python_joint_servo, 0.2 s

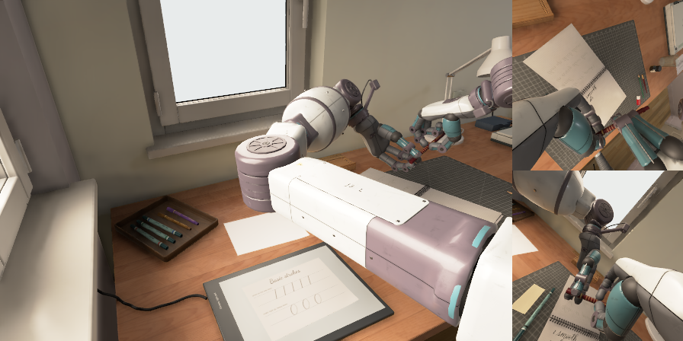R joints 99 56 -45 136 -130 96 -128, 650 -196 213, 17 -8 -98, 97 16 16, 0, tips 24 46 133, 27 69 136, 9 56 79. L joints 123 18 -85 77 133 -91 62, 649 -143 197, -95 -26 -17, -25 33 91, 6, tips 22 -44 153, 30 -69 155, 6 -71 154. Torso joints 277. Camera 96 555 585, 82 -35 -46, -41 -91 -4
right.servo_j([1.722, 0.976, -0.791, 2.380, -2.262, 1.674, -2.234])
right.gripper.move(0.000)
right.move_thumb(0.024, 0.046, 0.133)
right.move_index(0.027, 0.069, 0.136)
right.move_middle(0.009, 0.056, 0.079)
left.servo_j([2.143, 0.319, -1.476, 1.343, 2.313, -1.586, 1.091])
left.gripper.move(0.006)
left.move_thumb(0.022, -0.044, 0.153)
left.move_index(0.030, -0.069, 0.155)
left.move_middle(0.006, -0.071, 0.154)
torso.move(0.277)

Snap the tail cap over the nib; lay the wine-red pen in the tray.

right.move_thumb(0.025, 0.053, 0.129)
right.move_index(0.029, 0.061, 0.132)
right.move_middle(0.009, 0.056, 0.080)
left.servo_j([2.144, 0.315, -1.475, 1.339, 2.313, -1.587, 1.093])
left.gripper.move(0.000)
left.move_thumb(0.025, -0.058, 0.149)
left.move_index(0.029, -0.060, 0.152)
left.move_middle(0.006, -0.067, 0.153)
